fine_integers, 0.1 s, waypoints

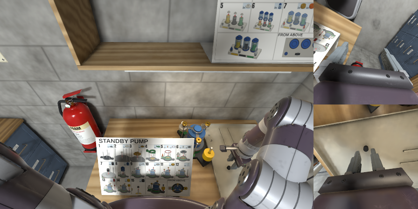R 329 -379 68, 1 0 -100, 100 5 1, 30. L 136 386 178, 0 -1 -100, -30 95 -1, 94. Base. Camera 23 1 774, 72 1 -69, 1 -100 0
32906,-37944,6783,21641,22639,141,2977,13599,38643,17782,4735,-31039,108,9400,0,0,0

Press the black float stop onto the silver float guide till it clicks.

32959,-37982,5815,21650,22645,176,2977,13595,38646,17787,4729,-31028,67,9400,-8,13,2
